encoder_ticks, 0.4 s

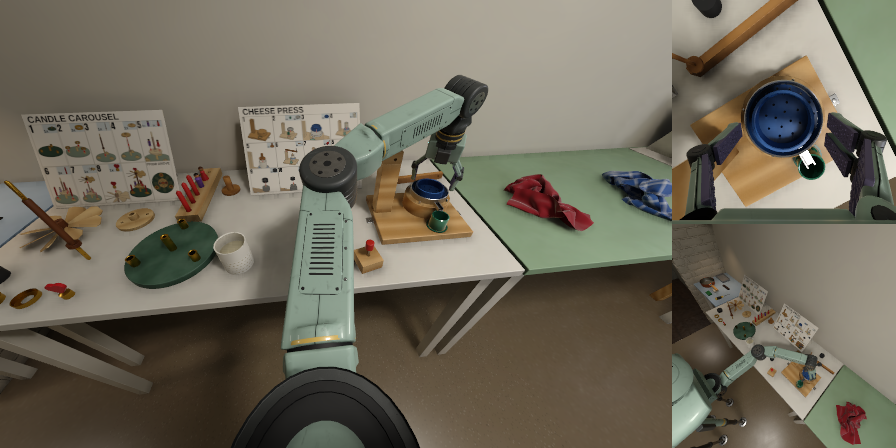R joints -1 105 84 64 86 92 -35, 796 -362 127, 19 -11 -98, -49 -87 0, 101. Torso joints 586. Base. Head -6 43. Camera 238 -8 500, 72 -7 -69, -10 -99 0
2042,3248,3000,2775,3026,3096,1650,101,586,0,0,2048,1982,2542

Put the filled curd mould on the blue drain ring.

1938,3308,2949,3014,2982,3127,1425,101,586,0,0,2048,1982,2542
